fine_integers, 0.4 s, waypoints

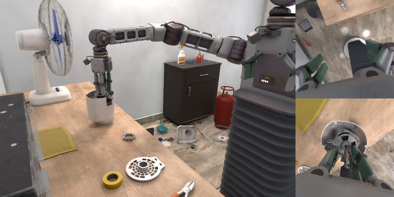R 705 -467 181, 0 1 -100, -86 -52 0, 32. L 437 135 322, 0 0 -100, 0 -100 0, 112. Camera 1003 439 490, -48 -80 -36, -86 51 0
70545,-46698,18133,-27294,15386,77,3238,43659,13503,32232,-31398,-10,77,11200

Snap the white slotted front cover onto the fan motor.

70526,-46593,22878,-27324,15398,87,3240,43650,13505,32233,-31392,-14,91,11200
